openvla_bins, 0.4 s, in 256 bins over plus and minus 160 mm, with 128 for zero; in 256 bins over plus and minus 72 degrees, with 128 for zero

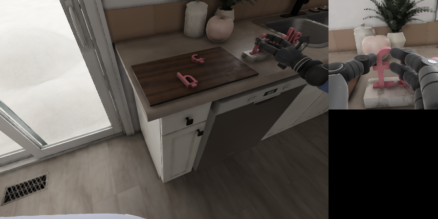R 448 -310 706, -37 -72 59, 92 -19 35, 22, tips 0 -23 176, 15 21 178, -15 23 178. Base. Head 22 47. Camera 403, -1 -68 -73

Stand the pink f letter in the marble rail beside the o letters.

135 140 113 127 128 128 48 128 119 130 128 137 130 128 135 129 128 128 128 128 128
